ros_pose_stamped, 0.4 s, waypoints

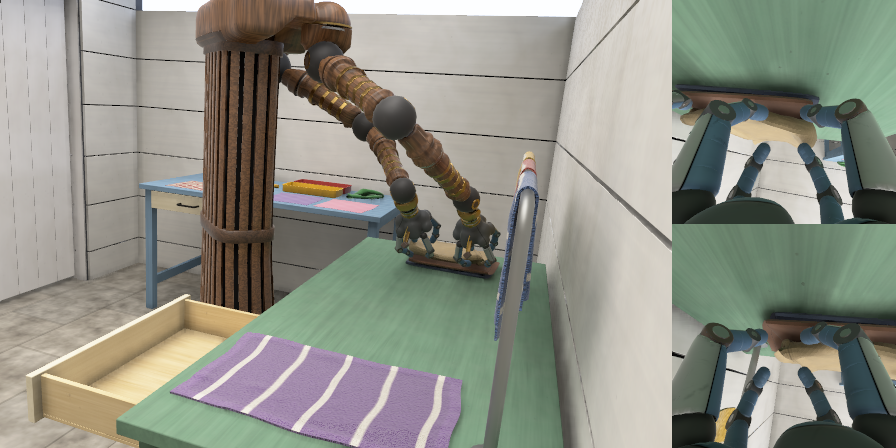R 594 -486 882, 57 33 -75, -6 93 36, 70, tips 0 -45 179, 45 0 178, 0 45 179, -45 0 179. L 454 -346 881, 56 33 -76, -82 16 -55, 70, tips 0 45 179, 44 0 179, 0 -44 179, -45 0 179. Base. Camera -611 -1829 1343, 43 88 -22, 90 -42 7
right_pose: {position: {x: 0.5941, y: -0.4860, z: 0.8816}, orientation: {x: 0.028, y: 0.935, z: 0.184, w: 0.302}}
right_gripper: {position: 0.0698}
right_thumb: {thumb_x: 0.0000, thumb_y: -0.0446, thumb_z: 0.1790}
right_index: {index_x: 0.0452, index_y: -0.0004, index_z: 0.1784}
right_middle: {middle_x: 0.0002, middle_y: 0.0448, middle_z: 0.1790}
right_ring: {ring_x: -0.0447, ring_y: -0.0002, ring_z: 0.1788}
left_pose: {position: {x: 0.4541, y: -0.3456, z: 0.8812}, orientation: {x: -0.644, y: 0.681, z: -0.080, w: 0.339}}
left_gripper: {position: 0.0697}
left_thumb: {thumb_x: 0.0000, thumb_y: 0.0449, thumb_z: 0.1790}
left_index: {index_x: 0.0442, index_y: 0.0004, index_z: 0.1789}
left_middle: {middle_x: 0.0001, middle_y: -0.0444, middle_z: 0.1786}
left_ring: {ring_x: -0.0446, ring_y: -0.0001, ring_z: 0.1787}
base: {forward: 0.0000, left: 0.0000, turn_left: 0.000}

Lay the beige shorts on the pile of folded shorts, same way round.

right_pose: {position: {x: 0.5693, y: -0.5103, z: 0.8862}, orientation: {x: 0.028, y: 0.935, z: 0.185, w: 0.301}}
right_gripper: {position: 0.0702}
right_thumb: {thumb_x: 0.0000, thumb_y: -0.0451, thumb_z: 0.1790}
right_index: {index_x: 0.0453, index_y: -0.0003, index_z: 0.1783}
right_middle: {middle_x: 0.0002, middle_y: 0.0449, middle_z: 0.1790}
right_ring: {ring_x: -0.0448, ring_y: -0.0002, ring_z: 0.1788}
left_pose: {position: {x: 0.4291, y: -0.3707, z: 0.8862}, orientation: {x: -0.644, y: 0.682, z: -0.080, w: 0.339}}
left_thumb: {thumb_x: 0.0000, thumb_y: 0.0450, thumb_z: 0.1790}
left_index: {index_x: 0.0443, index_y: 0.0004, index_z: 0.1788}
left_middle: {middle_x: 0.0001, middle_y: -0.0445, middle_z: 0.1786}
left_ring: {ring_x: -0.0444, ring_y: -0.0001, ring_z: 0.1787}
base: {forward: 0.0000, left: -0.0001, turn_left: 0.000}
